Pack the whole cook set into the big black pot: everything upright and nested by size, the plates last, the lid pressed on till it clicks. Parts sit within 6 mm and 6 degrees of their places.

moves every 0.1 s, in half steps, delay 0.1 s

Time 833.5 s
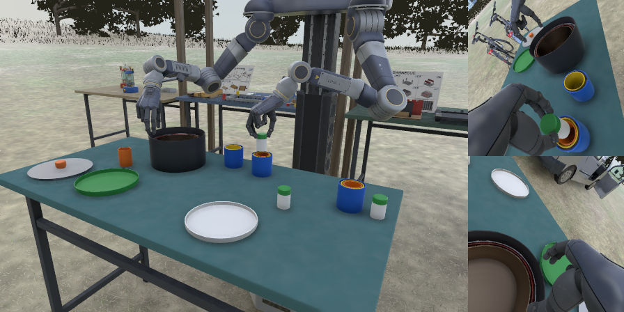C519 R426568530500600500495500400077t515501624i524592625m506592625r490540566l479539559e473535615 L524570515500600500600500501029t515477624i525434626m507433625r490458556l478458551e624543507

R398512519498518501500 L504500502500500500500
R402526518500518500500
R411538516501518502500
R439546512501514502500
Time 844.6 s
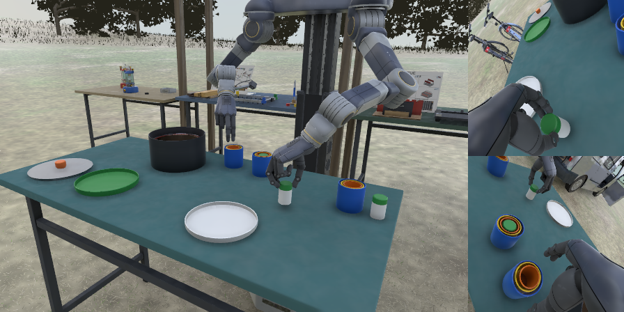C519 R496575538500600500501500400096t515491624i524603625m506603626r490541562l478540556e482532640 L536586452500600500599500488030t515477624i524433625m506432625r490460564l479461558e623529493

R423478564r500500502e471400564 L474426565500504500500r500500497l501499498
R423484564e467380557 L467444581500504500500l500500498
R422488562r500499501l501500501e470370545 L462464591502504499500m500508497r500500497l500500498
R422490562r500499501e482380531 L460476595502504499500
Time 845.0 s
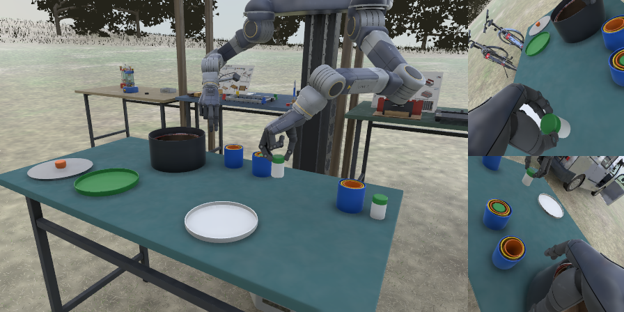C519 R480570551500600500502500400096t515490624i524602626m506605626r490541564l478540558e477511654 L531571465500600500599500486029t515477624i524433625m506433625r490460561l479460555e626525491

R422492562500500500500r500499501e502412530 L460488598500504500500r500499497l500499498
R423494564r500500501l500499501e522462529 L460494598500504500500
R423494564e528490526 L460498598501504502500
R424494562e516476518 L459498599501504502500r500499498l500499498
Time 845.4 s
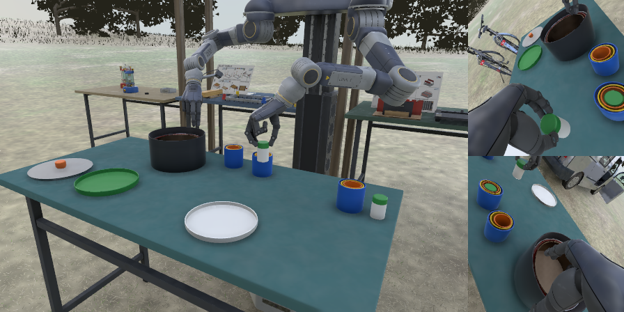C519 R462568564500600500501500400096t515490624i524602626m506605626r490540565l479539559e477493662 L522568486501600500599499483029t515477624i524433625m506433625r490459558l479460553e622527491

R423496561e501460507 L460500601500504500500
R423498561e494464500 L460500598500504500500
R425498560e495482497 L460500598501504502500r499498499
R430496557e497502497 L460500598501504502500
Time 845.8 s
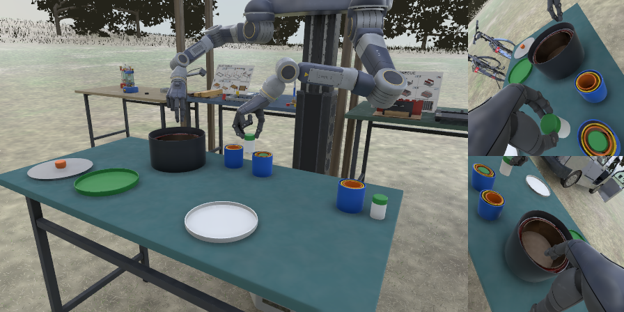C519 R444567578500600500501500400096t515490624i524602626m506605626r490540566l479539560e479487664 L512568507501600500598499480029t515477624i524433625m506433625r490459556l478459551e613529492

R445498547e497510497 L462502596498506501500
R461500534e497512497 L465504594
R480498517e497508497 L472506574501502502500
Re499502498 L481508551501502502500
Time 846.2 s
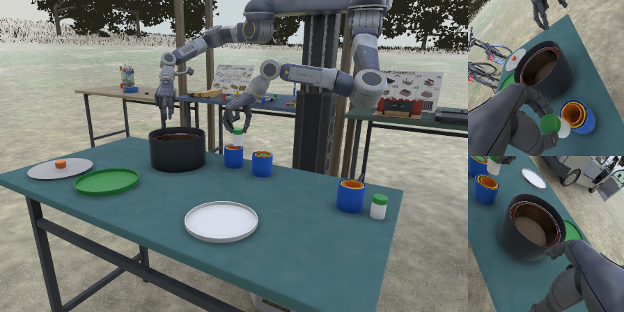C519 R431567588501600500502500400096t515490624i524602626m506605626r490540566l479539560e479488664 L503569528500600499597499477029t515477624i524433625m506433625r490457556l478458551e601530495

L492506525
hold
L503498500
hold
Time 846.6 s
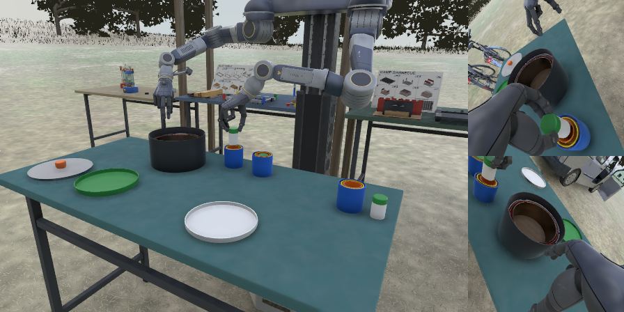C519 R430567589500600500502500400096t515490624i524602626m506605626r490540566l479539560e479488664 L500570535500600500597500476029t515477624i524433625m506433625r490457556l478458551e596530497

hold
hold
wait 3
L502514499
R503498500 L502532496
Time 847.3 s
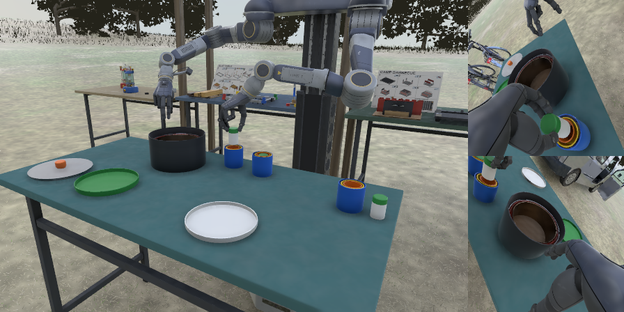C519 R430567589500600500502500400096t515490624i524602626m506605626r490540566l479539560e479488664 L500570535500600500597500476029t515477624i524433625m506433625r490457556l478458551e596530497

L502548496
L504556499
L507550505
L509536508
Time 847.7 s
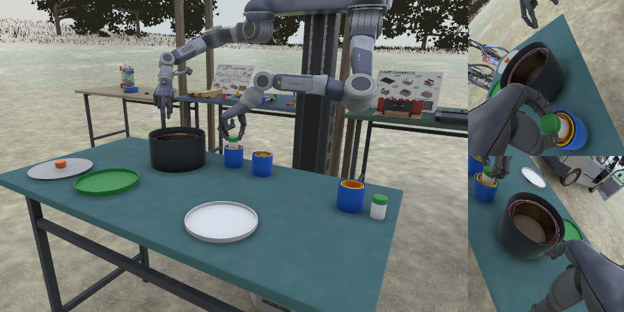C519 R430567589500600500502500400096t515490624i524602626m506605626r490540566l479539560e479488664 L500580534500600500597500476029t515477624i524433625m506433625r490457556l478458551e598534500

L508518506
R503498500 L504506502
L500500497
L499500496
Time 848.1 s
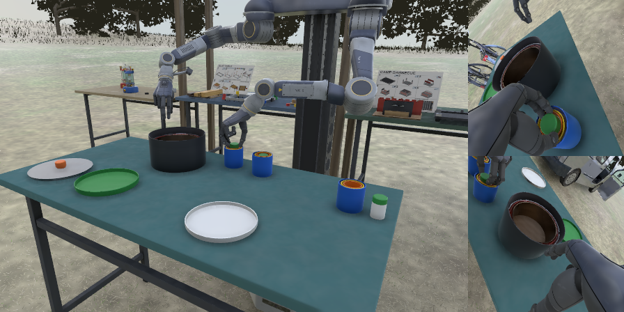C519 R431567589500600500502500400096t515490624i524602626m506605626r490540566l479539560e479488664 L501585535500600500597500476029t515477624i524433625m506433625r490457556l478458551e600536502

L499500496
L502498499500500500500
L503498500
hold
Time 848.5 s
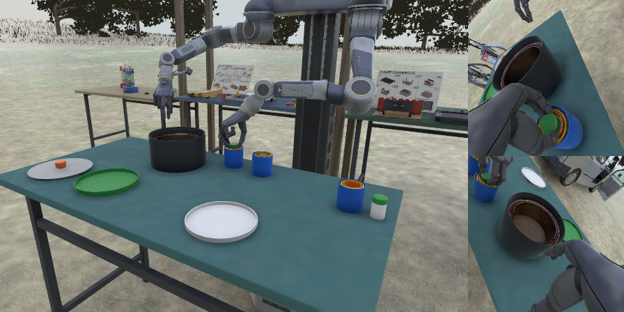C519 R430567589500600500502500400096t515490624i524602626m506605626r490540566l479539560e479488664 L501585535500600500597500476029t515477624i524433625m506433625r490457556l478458551e599536502

R507498499 Lt501487497i499506499m500506498
R522498486500496500500 L501500502500502500500t500496499i500502499m500502499
R543498471500494500500e495490497 Lt500501500i500499500m500499500
R563498454500490500500e495488497 L503500500t500502500i500498500m500498500
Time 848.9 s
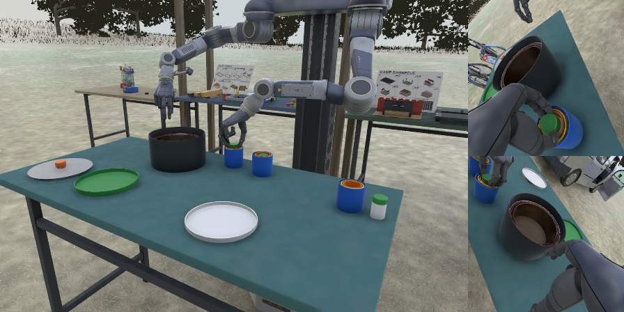C519 R432567587501600500503500400096t515490624i524602626m506605626r490540566l479539560e479488664 L500585535500600500597500475030t515477624i524433625m506433625r490457556l478458551e599536502

R578498443500488500500e491488492 L504498499500498500500t500503500i500496500m500496500
R586500437498488501500e481482484 Lt500504500i500495500m500496500
R588502437498488501500e476480481 L504498502t500511500i500487500m500487500r500502504l500501504
R587502438500486500500e468484469 L503480500t500513500i500484500m500485500r500501504l500501503
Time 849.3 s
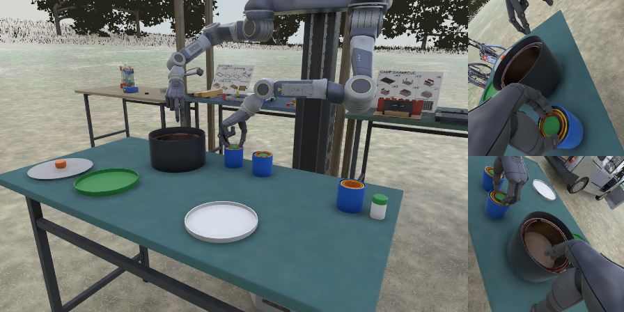C519 R448567576500600500511500401096t515490624i524602626m506605626r490540566l479539560e476484662 L501585535500600500597500476036t515480624i524429625m506429625r490457556l478458551e599535502

R584500438500486500500e462480462 L506464495t500511500i500486500m500485500r500502507l501502506
R586504437500488500500e454478450 L524472476500496500500t500505500i500494500m500494500r500500504l500500503
R587506438500488500500e448476434 L549490455500494500500r500500504l500500503
R588506437500486500500e444472416 L567498437500490500500r500500502l500500502
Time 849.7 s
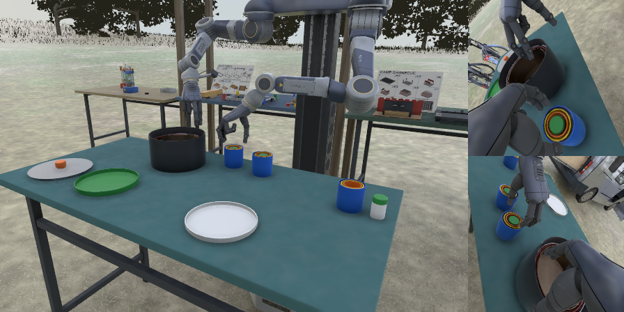C519 R466568562500600501521501402096t515490624i524602626m506605626r490540566l479539560e468479653 L502580532500600500597500477065t515493624i524413625m506413625r490459562l478460556e601535500

R586506437498488501500 L578498425500486500500r500500502e588508498
R587510438497488500500e454496400 L583500421500484500500e592504503
R587514438499488498500e468548422 L581500422500484500500r500500501l501500501
R584522441500488500500 L579500424499486498500r500501501
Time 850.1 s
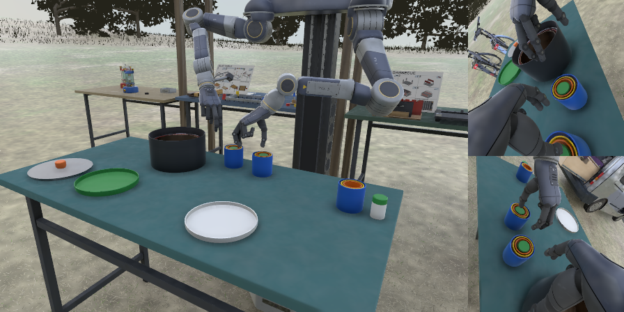C519 R484570548500600500531500405096t515490624i524602626m506605626r490540566l479539560e456474632 L518580517500600500599500487065t515493624i524414625m506413625r490459565l478460558e620537500

R575528446500488500500 L579498424499486498500
R554534462500492500500 L580498421502484499500r500501501l500501501
R533534477498494501500 L580500421502484499500e568484515
R515520490 L580500421499484498500
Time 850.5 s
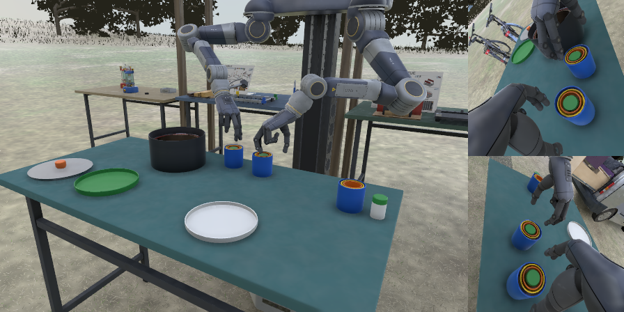C519 R500577536500600501539501408096t515490624i524602626m506605626r490540566l479539560e453492620 L535580500500600500600500498065t515493624i524414625m506413625r490460566l479461559e638537504

L580498421499484498500
L579498424500484500500
L578498422500484500500
R501500502 L580500421500486500500e539480511
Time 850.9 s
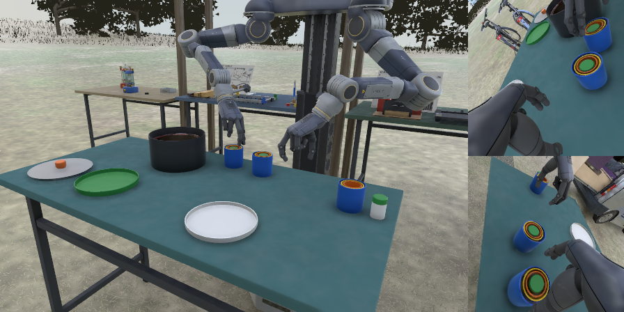C519 R502579535500600500540500408096t515490624i524602626m506605626r490540566l479539560e454496619 L552579482500600500599500510065t515493624i524414625m506413625r490460566l478461560e651533509

L580500421500486500500e533478508
L580500421499484498500e528484508
L578500422499484498500e521486506
L577500424500484500500e515486503
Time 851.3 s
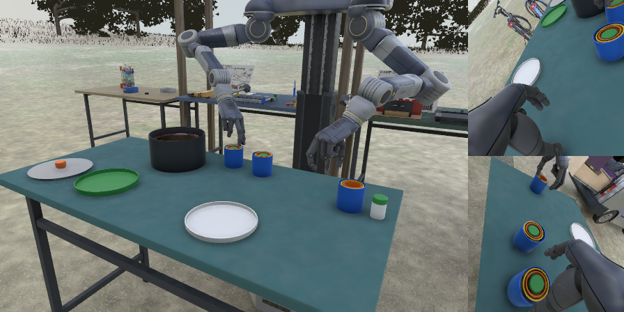C519 R502579535500600500540500408096t515490624i524602626m506605626r490540566l479539560e454496619 L570580464500600500598500522065t515493624i524414625m506413625r490460566l478461560e659530512

L579502424500484500500e511486498
L579504424500484500500e508488493
L574504426499486498500
L560506441499488498500
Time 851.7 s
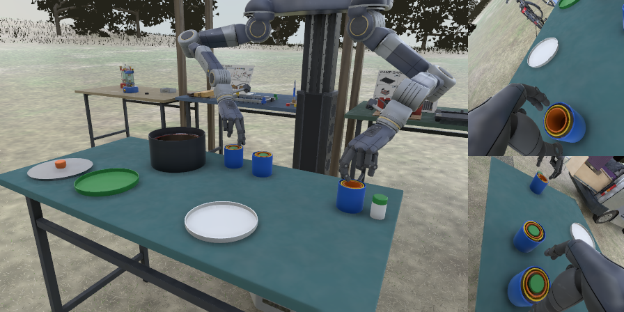C519 R502579535500600500540500408096t515490624i524602626m506605626r490540566l479539560e454496619 L587580447500600500594500533065t515493624i524414625m506413625r490460566l478461560e662527512

L543510461500490500500
L523506480
hold
hold
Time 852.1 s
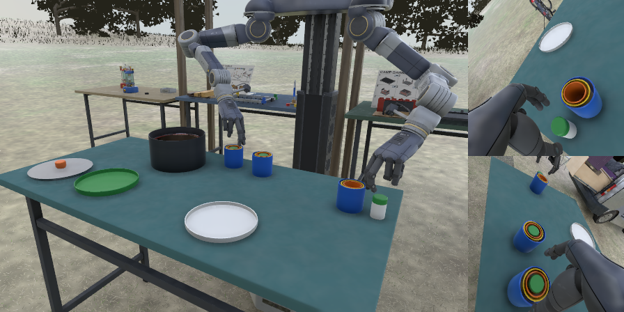C519 R502579535500600500540500408096t515490624i524602626m506605626r490540566l479539560e454496619 L597582437500600501592500540065t515493624i524414625m506413625r490460566l478461560e662526511

hold
hold
hold
R498500501
hold
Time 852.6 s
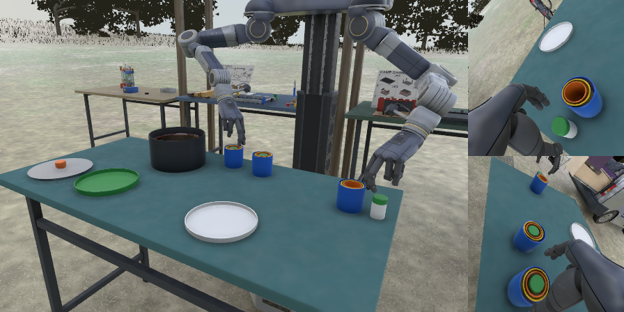C519 R502579535500600500540500408096t515490624i524602626m506605626r490540566l479539560e454496619 L597582437500600500592500540065t515493624i524414625m506413625r490460566l478461560e662526511

hold
hold
R495516504t500510501i500494500m500492500
R494534505502500499500t500514501i500490500m500489500
R495540504m500489499
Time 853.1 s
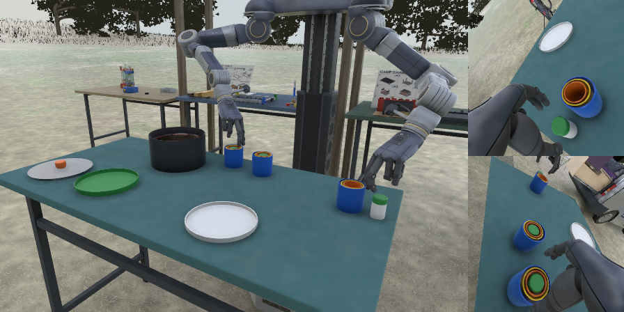C519 R501581535500600500540500408095t515492624i524601626m506603626r490540566l479539560e454497619 L597582437500600500592500540065t515493624i524414625m506413625r490460566l478461560e662526511

R498538501t500510499i500491499m500489499
R501524502t500510500i500490500m500488500
Rt500505500i500491500m500494501
Ri500499500m500499500
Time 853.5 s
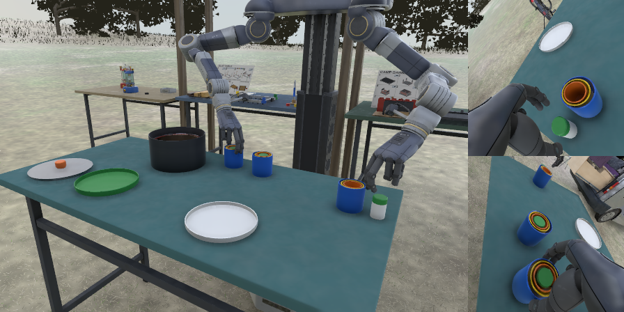C519 R501588535500600501540500408068t515506624i524588625m506588625r490540566l479539560e454501618 L597582437500600500592500540065t515493624i524414625m506413625r490460566l478461560e662526511

R500496503t501512500i499498500m500498500r500500498l500501498
R500478503t501519499i499494500m500494499r500500497l501500497
R498452501499502498500t501520499i499492500m500492499l501501497
R494424502499508498500i499490500m500491499r500500497l501501497
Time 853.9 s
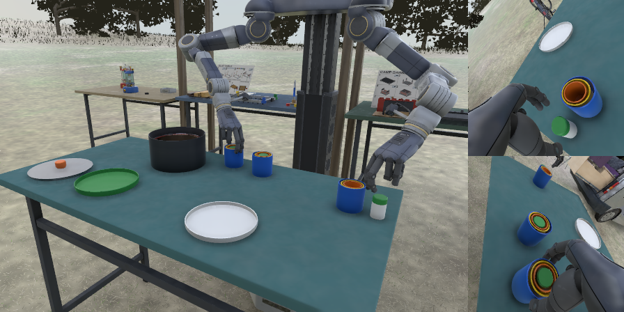C519 R500587535500600501540501408066t515508625i524588625m506589625r490541564l479539558e454500618 L597582437500600500592500540065t515493624i524414625m506413625r490460566l478461560e662526511

R490406503500514500500r500500497
R478400505500518500500l500500498
R461404507500520500500r500500497l500500498e502424530
R443418510500520500500e509416532
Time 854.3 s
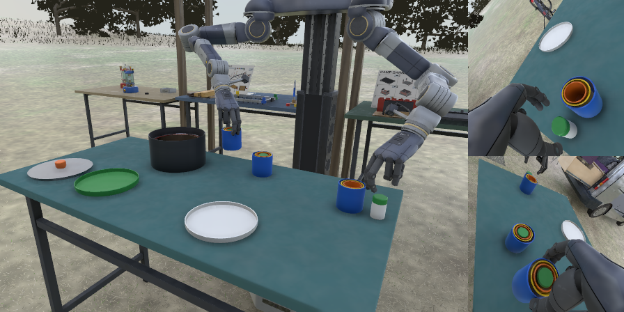C519 R497568536501600500531500405066t515508625i524588625m506589625r490540561l479540555e454489624 L597582437500600500592500540065t515493624i524414625m506413625r490460566l478461560e662526511

R425436511500518500500r500501497l500501498
R410462514500518500500
R401484517500518500500
R398498516500518500500m500491499r499501498l500501498
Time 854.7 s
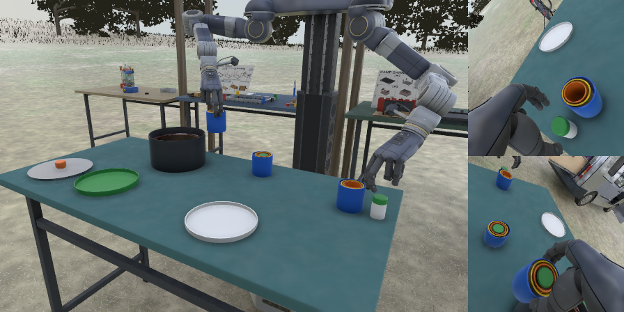C519 R482554538500600500517500401066t515508625i524588625m506589625r491541558l479541553e457474633 L597582437500600500592500540065t515493624i524414625m506413625r490460566l478461560e662526511

R402502515500518500500e511516528
R424508513500514500500e506514516
R450510509498510501500e502512506
R474506507
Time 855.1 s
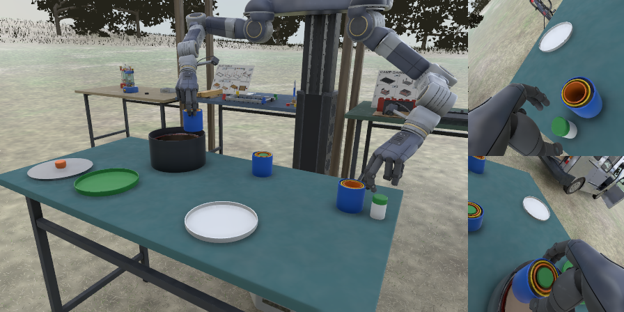C519 R461555541501600500504500400066t515508625i524588625m506589625r490542556l478542551e459477639 L596582437500600500592500540065t515493624i524414625m506413625r490460566l478461560e662526511

hold
hold
hold
hold
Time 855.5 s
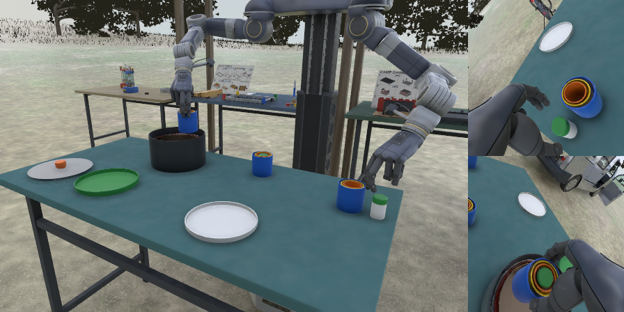C519 R458556541500600500502500400066t515508625i524588625m506589625r490542556l478542551e460478640 L597582437500600500592500540065t515493624i524414625m506413625r490460566l478461560e662526511

hold
R503498500
hold
hold
hold
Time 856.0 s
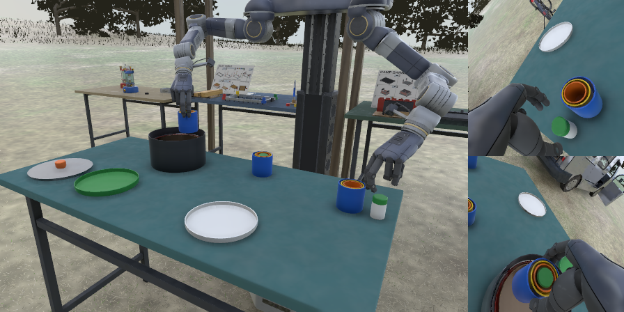C519 R458556541500600500502500400066t515508625i524588625m506589625r490542556l478542551e460478640 L597582437500600500592500540065t515493624i524414625m506413625r490460566l478461560e662526511

R504520505501500502500
R505544509503502503500
R504570507e490526482
R501586504500500503500
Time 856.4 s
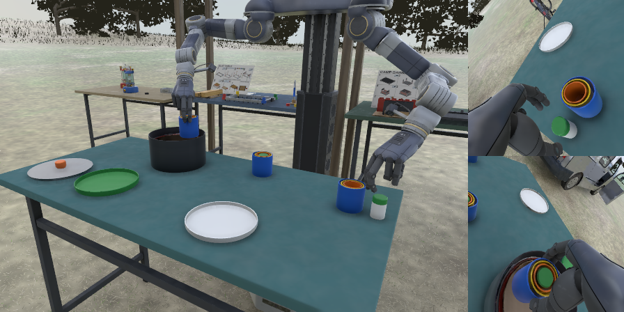C519 R458563542499600501502501400066t515508625i524588625m506589625r490542556l478542551e459479639 L597582437500600500592500540065t515493624i524414625m506413625r490460566l478461560e662526511

R501588502
R501578502
R503556503
R503536503
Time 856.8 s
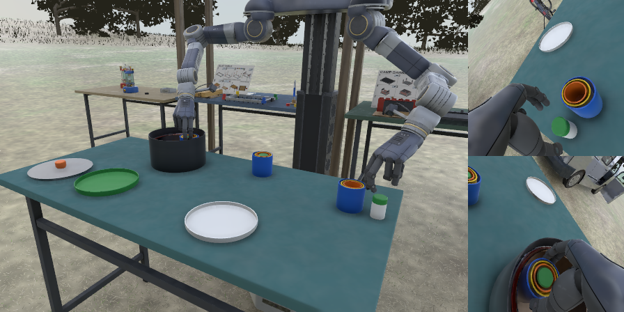C519 R458581542498600501502501400066t515508625i524588625m506589625r490542556l478542551e458490636 L596582437500600500592500540065t515493624i524414625m506413625r490460566l478461560e661526511

R501516502e497508490
R501504502
hold
hold
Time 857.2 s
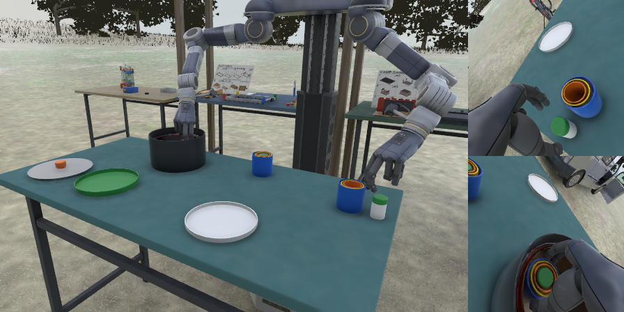C519 R459584542498600501502501400065t515508625i524588625m506588625r490542556l478542551e458493634 L597582437500600500592500540065t515493624i524414625m506413625r490460566l478461560e662526511

Rt501514499i499493500m500493499r500501500 L500518503t500495500i500505500m500504500
R501500502502502499500t500505500i500498500m500498500 L500536506t500488500i500512500m500512500
Rt500499500i500501500m500501500r500499500 L500542506t500488500i500512500m500512500e490512503
R500500503500500500500t500498500i500502500m500502500r500499500 L500538503t500489500i500512500m500512500e491508502
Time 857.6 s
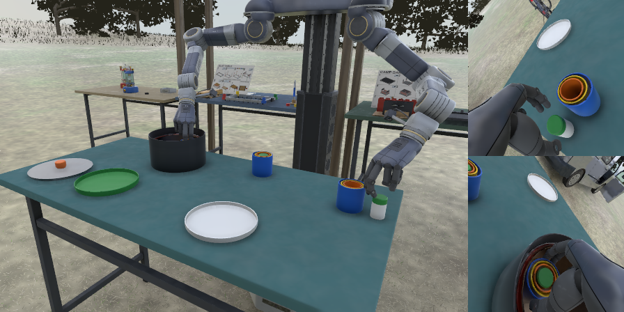C519 R459584542499600501501501400067t514507625i524588625m506589625r490543556l478542551e457493634 L596587438500600500592500540050t515486624i524421625m506421625r490460566l478461560e661528511

R500500503500498500500t500497500i500504500m500504500 L501524502t500490500i500512500m500512500
R501496502t500496500i500504500m500504500 Lt500491500i500510500m500511500
R501474502t500495500i500504500m500504500r500499502l500499504 Lt500491500i500505500m500505500
R506448500500498500500i500502500m500502500r500499506l500499503 L501494502t501497499i499501499m500501499
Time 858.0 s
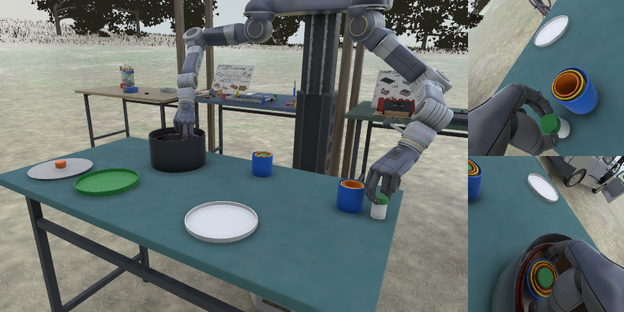C519 R459584542499600501502502400075t514503625i524593625m506593625r490541556l478542551e457493634 L596592438500600500592500540030t515478625i524433626m506433626r490460566l478461560e659529512

R519426494500490500500r500499505l501498506 L501476502t501490497i499503498m500503497r500499498l501499498
R538418486500480500500l500499503e496456498 L503450500t502484495i499507497m500507496r500500497
R563434475500474500500r500500502l500500503e489462478 L503424500t501484496i499508498m500508497l501499497
R585458467500472500500r500500502l500500502e482476458 L500408503t501484496i499509498m500509497r500500497
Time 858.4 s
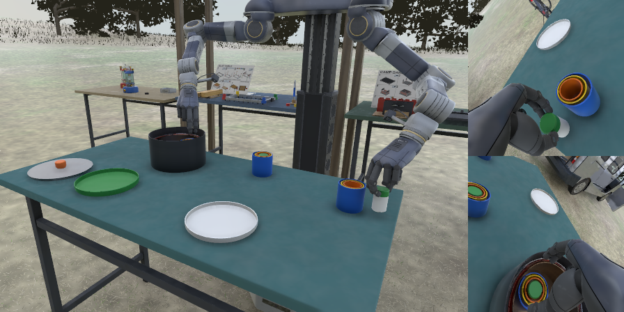C519 R464568540498600501512501401079t514500625i524594625m506594625r490540562l478540556e457485636 L597584438500600500592500540029t515476624i524432625m506432625r490460564l479460558e661527511

R594480462499472498500t501500500r500500502e480490443 L488418513r500500497l501500498e513478491
R598494461499472498500r500500502e480502433 L474438525500500500500r500500497l500500498e513482494
R600500459499472498500r500500502l501500501e482508423 L453464540m500508498r500500497l500500498e507490496
R600500459499474498500r500500502 L439488552e499502498
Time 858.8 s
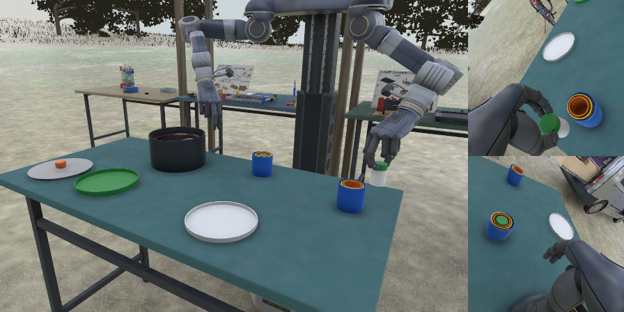C519 R485565531498600501533501406079t515500625i524594625m506594625r490540564l478540558e453481624 L593568441500600500592500540029t515476624i524433625m506432625r490460561l479460555e665522510

R599502462502474499500 L444506551r500499497l500499498e491512502
R599504462502472499500r500500501l500499501 L460512537e491512502
R598512461499472498500 L480510520
R596520462499472498500 Lr500499498l500499498
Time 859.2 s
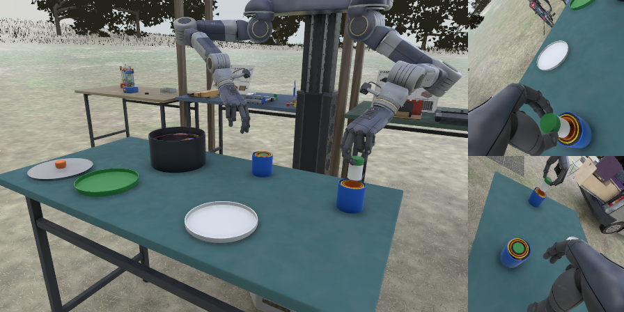C519 R506566522499600501552502415079t515500625i524594625m506594625r490540566l479539559e451484605 L582570450500600500592500540029t515476624i524433625m506432625r490459558l478459553e664523510

R589536466499474498500
R577550470499474498500e525544415
R550554481499478498500e520536443 Lr500498499
R523548493497484500500e515528469
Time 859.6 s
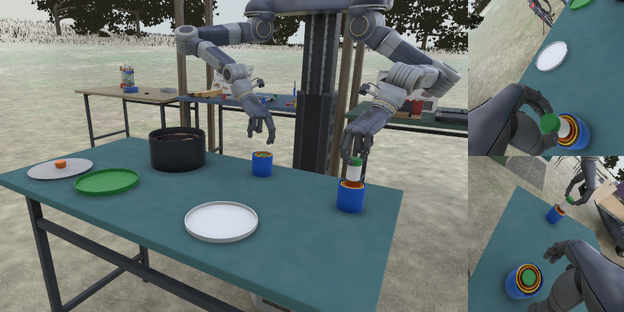C519 R525575514500600501568501427079t515500625i524594625m506594625r490540566l479539560e455493585 L582570450500600500592500540029t515476624i524433625m506432625r490458556l478458551e664523510

R507528502e506516489
Re502506499
R500500503500500500500
hold
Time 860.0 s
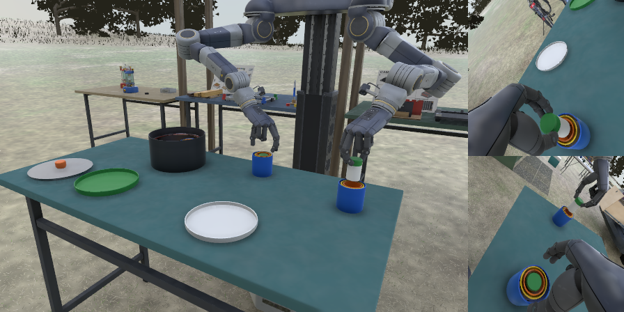C519 R526580514500600500572500430079t515500625i524594625m506594625r490540566l479539560e457497581 L582570450500600500592500540029t515476624i524433625m506432625r490457556l478458551e664524511

hold
hold
hold
R498498504
L497498503
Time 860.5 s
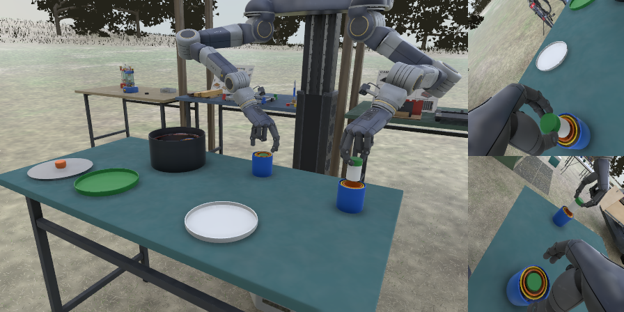C519 R526580514500600500572500430079t515500625i524594625m506594625r490540566l479539560e457497581 L582570450500600500592500540029t515476624i524433625m506432625r490457556l478458551e664524510

R498498504
hold
hold
hold
R501500502500502500500t500491500i500509500m500508500 L503514500
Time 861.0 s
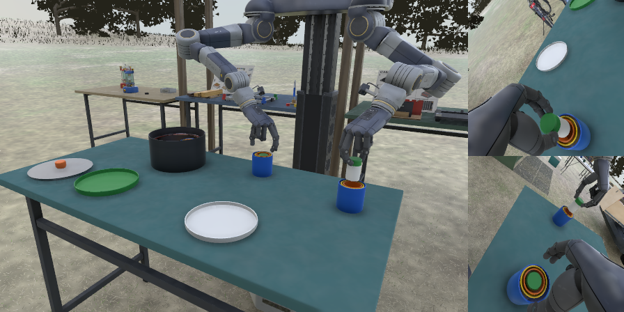C519 R526580514500600500572500430079t515500625i524594625m506594625r490540566l479539560e456497582 L581570450500600500592500540029t515476624i524433625m506432625r490457556l478458551e664524510

Rt500489499i500510500m500510500 L503532497
L502548499
R500498503500498500500t500497499 L500556503
L501548510
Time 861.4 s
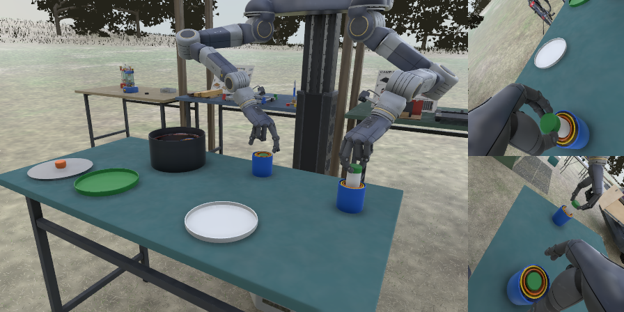C519 R526580514500600500571500430096t515490624i524603625m506603625r490540566l479539560e457497582 L582576450500600500592500540029t515476624i524433625m506432625r490457556l478458551e662526512

L502534514e498510513
Ri500502499 L501518510
hold
L500498500
